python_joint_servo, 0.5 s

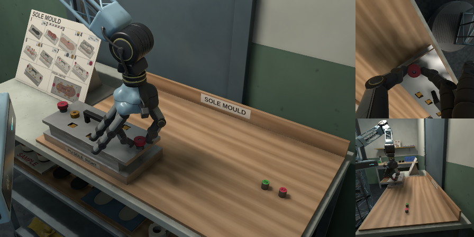R joints -80 55 -69 135 76 52 139, 472 181 119, 0 0 -100, -100 4 0, 30, tips 0 -29 176, 30 121 161, 0 24 179, -30 120 161. Torso joints 599. Base. Camera 314 -640 729, 26 79 -55, 95 -32 0
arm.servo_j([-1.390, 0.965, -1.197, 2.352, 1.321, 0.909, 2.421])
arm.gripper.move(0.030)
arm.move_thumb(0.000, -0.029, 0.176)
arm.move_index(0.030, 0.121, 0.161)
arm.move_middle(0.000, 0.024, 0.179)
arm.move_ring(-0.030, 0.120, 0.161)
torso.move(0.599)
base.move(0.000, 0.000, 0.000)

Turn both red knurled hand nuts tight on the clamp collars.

arm.servo_j([-1.396, 0.977, -1.206, 2.352, 1.328, 0.922, 2.586])
arm.gripper.move(0.012)
arm.move_thumb(0.000, -0.004, 0.166)
arm.move_index(0.030, 0.107, 0.170)
arm.move_middle(0.000, -0.012, 0.161)
arm.move_ring(-0.030, 0.110, 0.169)
